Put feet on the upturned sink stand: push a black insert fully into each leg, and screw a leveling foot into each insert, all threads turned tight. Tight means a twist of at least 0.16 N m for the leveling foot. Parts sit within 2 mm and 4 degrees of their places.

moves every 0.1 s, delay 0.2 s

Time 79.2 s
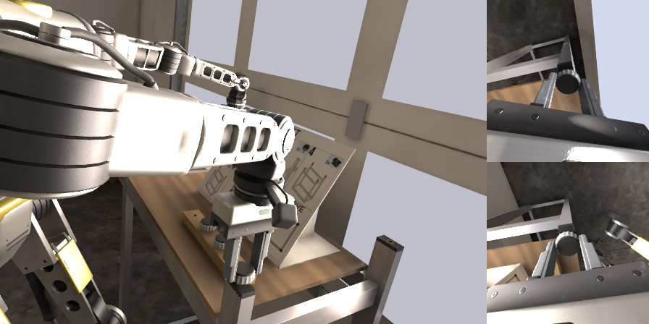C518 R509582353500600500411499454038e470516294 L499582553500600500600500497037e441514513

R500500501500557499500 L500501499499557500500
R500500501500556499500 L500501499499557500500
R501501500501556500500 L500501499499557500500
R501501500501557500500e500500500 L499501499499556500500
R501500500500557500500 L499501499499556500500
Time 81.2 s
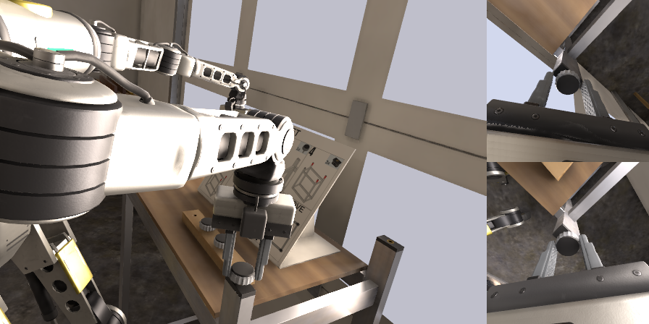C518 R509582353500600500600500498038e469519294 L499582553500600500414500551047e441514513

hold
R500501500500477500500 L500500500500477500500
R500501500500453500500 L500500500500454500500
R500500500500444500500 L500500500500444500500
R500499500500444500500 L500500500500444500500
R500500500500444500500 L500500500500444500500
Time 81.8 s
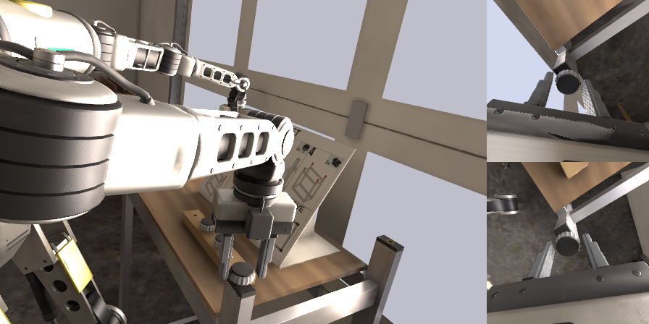C518 R509582353500600500595500531048e469519294 L499582553500600500402500520047e441514513

R500500500501443500500e500494499 L500500500500443500500
R500500500501443500500 L500500500500443500500
R500500500500444500500 L500500500500444500500
R500501500500444500500 L500500500500444500500
R500500500500443500500 L500500500501444500500e499496501
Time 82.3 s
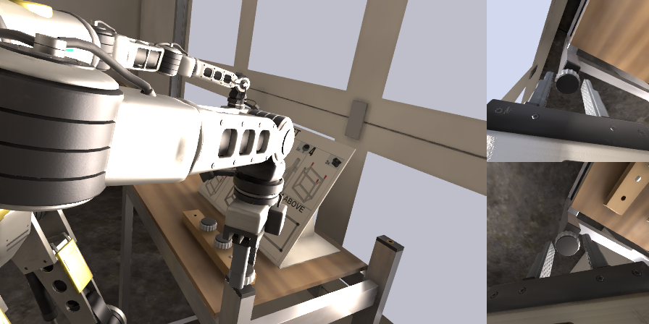C518 R509582353500600501521500598048e469517294 L499582553500600500434500425047e441515513

R500500499500443500500 L500500500501443500500
R500500500500444500500 L500500500500443500500
R500500500500444500500 L500501500500444500500
R500499500501443500500 L500500500500444500500
R500499500501443500500 L500500500500443500500
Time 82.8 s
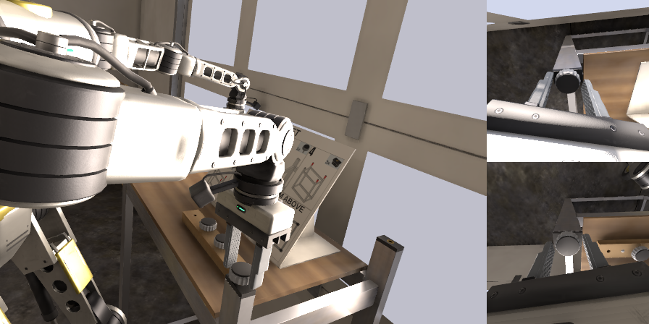C518 R509582353500600500426500567048e470517294 L499582553500600500531500405047e441514513

R500500500500444500500e501495501 L500500500500443500500
R500501500500444500500 L500500499500444500500
R500500500500444500500 L500500500500444500500
R500500500500444500500 L500500500500444500500
R500500500500443500500 L500500500500443500500
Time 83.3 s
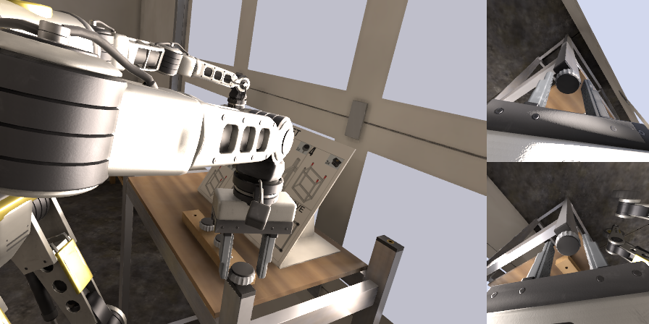C518 R509582353500600500405500470048e470515294 L499582553500600500598500479047e441514513

R500500500500443500500 L500500500500443500500
R500500500500444500500 L500500500500444500500e501496501
R500500500500444500500 L500500500500444500500
R500500500500443500500 L501500500500444500500
R500500500500443500500 L500500500500443500500
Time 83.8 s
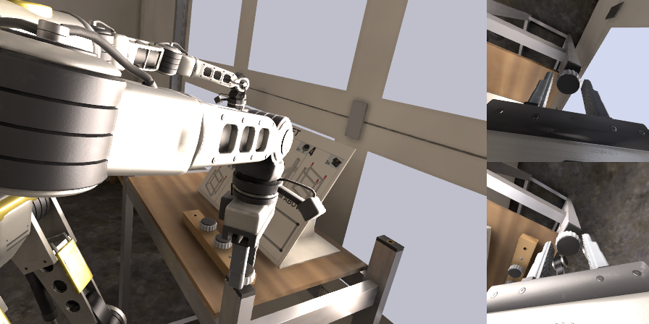C518 R509582353500600500478500402048e470515294 L499582553500600500567500574047e441514513

R501500500500448500500 L500500500500447500500
R500500500500467500500 L500500500500467500500
R500500500 L500500500500488500500
R500500500500498500500
R500500500500500500483 L500500500500500500483
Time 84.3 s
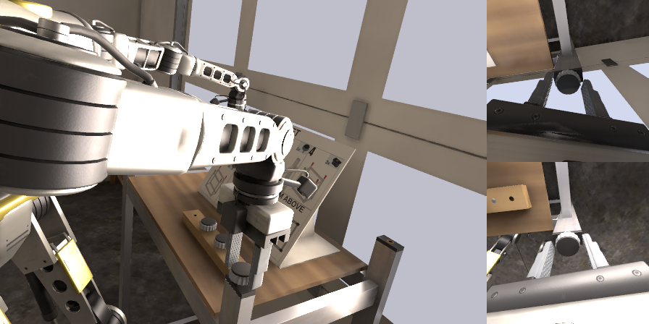C518 R509582353500600500564500423048e470515294 L499582553500600500483500599047e441513513

R500500500 L500500500
hold
hold
R500500500500504500500 L500500499500504500500
R500500500500523500500e501496501 L500500499500523500500
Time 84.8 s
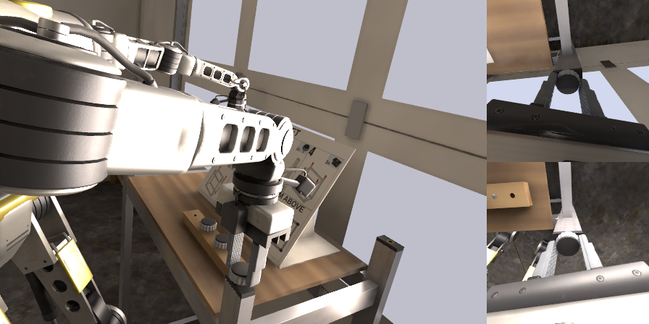C518 R509582353500600500565500424037e470515294 L499582553500600500481500598037e441513513

R500500500500543500490 L500500499499543500490
R500500500500552500500 L500500499499553501500
R500500500500554500500 L500500499500555501500
R500500500500555500500 L500500499500555500500
R500500500500555500500 L500500499499555500500e500498499
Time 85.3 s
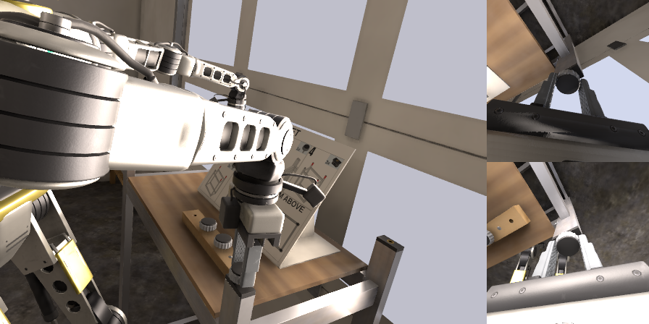C518 R509582353500600500518500402037e470514294 L499582553500600500532500595037e441514513

R500500500500555500500 L500500499499555500500
R500500500500555500500 L500500499500555500500
R500500500500555500500 L500500499500555500500
R500500500500555500500 L500500499499555500500
R500500501500555500500 L500500499499555500500
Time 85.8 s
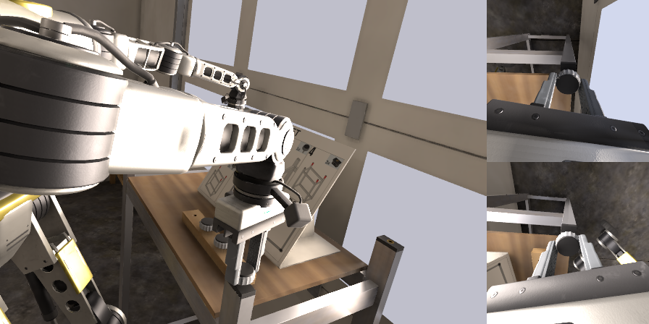C518 R509582353500600500426500432037e470515294 L499582553500600500597500523037e441514513

R500500501500555500500 L500500499500555500500
R500500501500555499500 L500500499500555500500
R500500501501555499500e499498498 L500500499499555500500
R500500500501555499500 L500500499499555500500e501498500
R501500501500554500500 L500500499500555500500
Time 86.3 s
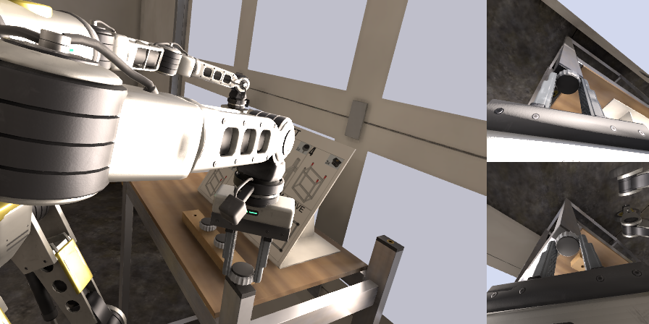C518 R509582353500600499407500537037e470516294 L499582553500600500563500422037e441515513

R501500501500554500500 L500500499500555500500
R501500501500555499500 L500500499499555501500
R501500500500555499500 L500500499499555501500
R501500500501555499500 L500500499500555500500
R501500500500555499500 L500500499499555500500
